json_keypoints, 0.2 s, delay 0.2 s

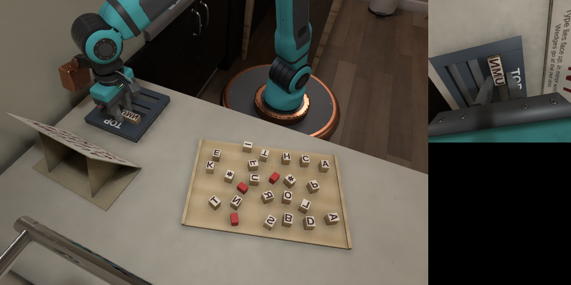R 561 -507 817, 0 0 -100, 96 -27 0, 30. Camera 1045 -190 1363, -61 -8 -79, -15 99 2
{"arm": {"points": [561.4, -506.9, 936.7, 536.9, -500.4, 816.8, 584.9, -513.8, 816.6]}}

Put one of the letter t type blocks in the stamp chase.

{"arm": {"points": [565.6, -499.1, 964.5, 542.0, -492.4, 844.5, 590.1, -505.4, 844.6]}}
